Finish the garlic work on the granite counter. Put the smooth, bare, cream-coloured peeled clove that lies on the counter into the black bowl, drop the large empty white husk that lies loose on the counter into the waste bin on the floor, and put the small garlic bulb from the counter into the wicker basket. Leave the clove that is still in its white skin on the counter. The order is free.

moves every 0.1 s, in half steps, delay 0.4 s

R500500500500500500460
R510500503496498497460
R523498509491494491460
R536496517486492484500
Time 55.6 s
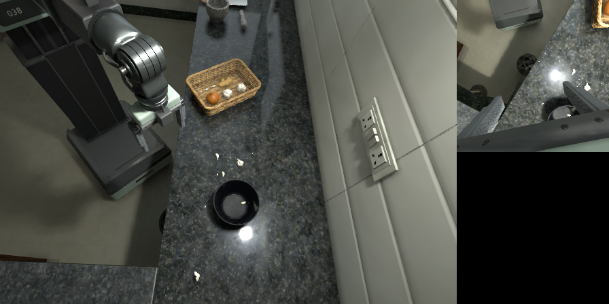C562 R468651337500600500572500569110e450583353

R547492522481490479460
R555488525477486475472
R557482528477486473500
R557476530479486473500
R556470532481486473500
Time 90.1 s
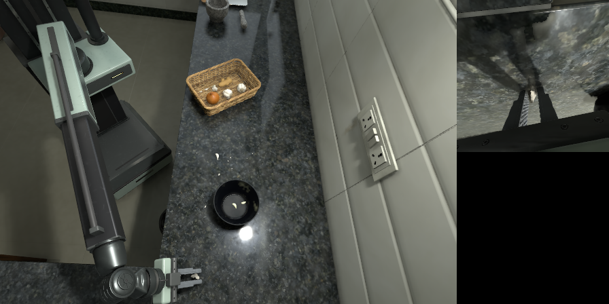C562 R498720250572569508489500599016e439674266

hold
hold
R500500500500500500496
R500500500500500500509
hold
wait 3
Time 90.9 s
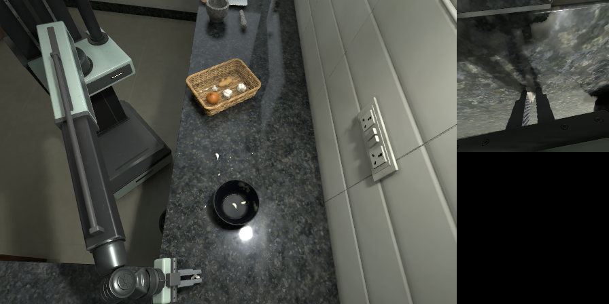C562 R498720250572569508489500599013e439674266

hold
R500496500
R500486500e500486500
R500468500e500470500
R500454500e498458500
R500446500e496456499
R500448500e496456499
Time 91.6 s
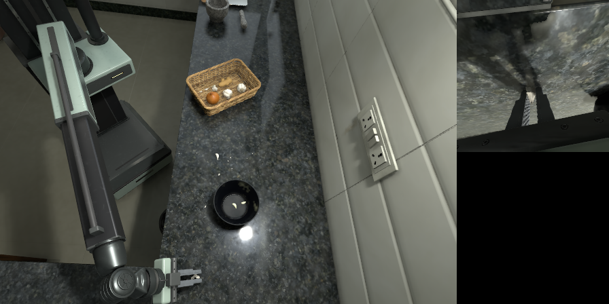C562 R498720250572569508489500599013e439674266

R500454500e500456500
R500468500e502464500
R500486500
hold
hold
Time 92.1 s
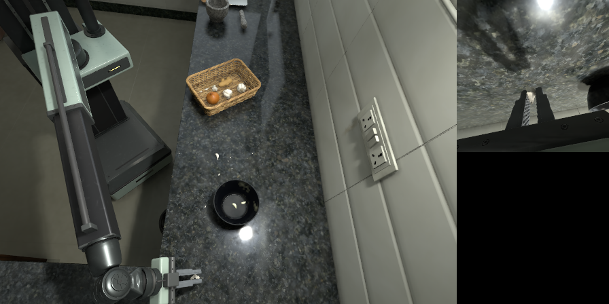C562 R498709250572569508489500599013e438663266

hold
R497498504
R485500518
R469500538
R452500558
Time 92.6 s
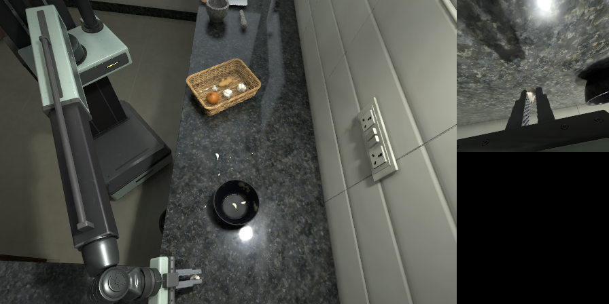C562 R498705250572569508489500599013e439658266

R440500571
R437500576
R437502578
R437502578
R437502576500498502500
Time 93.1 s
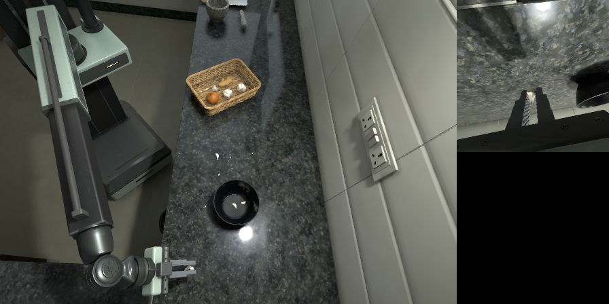C562 R494705256572569508489500599013e432658275

R437502576
R437502578
R437502578
R437502576
R437502576502498502500
